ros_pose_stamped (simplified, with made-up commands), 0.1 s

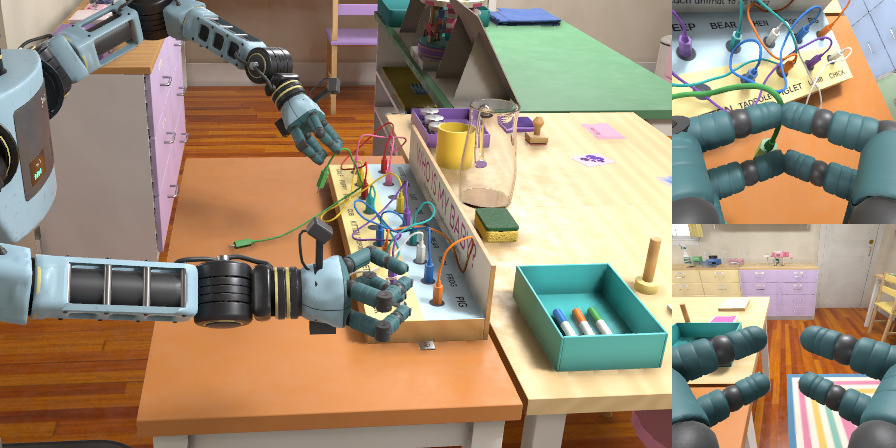R 643 -458 226, 100 0 0, 0 -100 1, 19, tips 19 -18 109, 19 18 109, -19 18 109, -19 -18 109. L 596 83 179, 48 -61 -63, -40 -79 46, 0, tips 19 4 110, 19 -8 109, -19 -5 107, -19 6 107. Base. Camera 461 -1283 696, 9 90 -42, 100 -9 2
right_pose: {position: {x: 0.6425, y: -0.4584, z: 0.2256}, orientation: {x: 0.706, y: 0.001, z: 0.708, w: 0.003}}
right_gripper: {position: 0.0190}
right_thumb: {thumb_x: 0.0186, thumb_y: -0.0176, thumb_z: 0.1095}
right_index: {index_x: 0.0186, index_y: 0.0176, index_z: 0.1090}
right_middle: {middle_x: -0.0186, middle_y: 0.0178, middle_z: 0.1091}
right_ring: {ring_x: -0.0186, ring_y: -0.0179, ring_z: 0.1091}
left_pose: {position: {x: 0.5958, y: 0.0826, z: 0.1785}, orientation: {x: 0.894, y: -0.121, z: 0.310, w: 0.301}}
left_gripper: {position: 0.0000}
left_thumb: {thumb_x: 0.0186, thumb_y: 0.0042, thumb_z: 0.1096}
left_index: {index_x: 0.0186, index_y: -0.0077, index_z: 0.1095}
left_middle: {middle_x: -0.0186, middle_y: -0.0052, middle_z: 0.1069}
left_ring: {ring_x: -0.0186, ring_y: 0.0057, ring_z: 0.1070}
base: {forward: 0.0000, left: 0.0000, turn_left: 0.000}

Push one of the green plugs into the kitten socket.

right_pose: {position: {x: 0.6425, y: -0.4585, z: 0.2256}, orientation: {x: 0.706, y: 0.001, z: 0.708, w: 0.003}}
right_gripper: {position: 0.0187}
right_index: {index_x: 0.0186, index_y: 0.0174, index_z: 0.1089}
right_middle: {middle_x: -0.0186, middle_y: 0.0180, middle_z: 0.1091}
right_ring: {ring_x: -0.0186, ring_y: -0.0186, ring_z: 0.1094}
left_pose: {position: {x: 0.5753, y: 0.0799, z: 0.1771}, orientation: {x: 0.952, y: -0.046, z: 0.218, w: 0.212}}
left_thumb: {thumb_x: 0.0186, thumb_y: -0.0036, thumb_z: 0.1036}
left_index: {index_x: 0.0186, index_y: 0.0044, index_z: 0.1004}
left_middle: {middle_x: -0.0186, middle_y: 0.0016, middle_z: 0.1019}
left_ring: {ring_x: -0.0186, ring_y: -0.0012, ring_z: 0.1013}
base: {forward: 0.0000, left: 0.0001, turn_left: 0.000}
